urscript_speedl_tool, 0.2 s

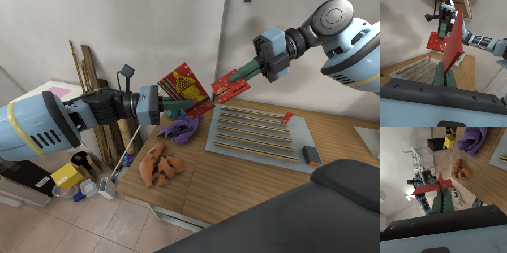R 119 191 348, -82 55 -13, 55 83 8, 3. L -10 234 308, 99 4 15, 15 0 -99, 3. Base. Camera 512, 0 73 68, 100 0 0

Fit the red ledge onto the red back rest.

speedl(in_tool([0.000, 0.001, 0.078, 0.00, 0.04, 0.02]), a=5) # right
rq_move(255) # right
speedl(in_tool([0.000, 0.000, 0.000, 0.00, 0.00, 0.00]), a=5) # left
rq_move(254) # left
set_base([0.000, 0.000, 0.00])
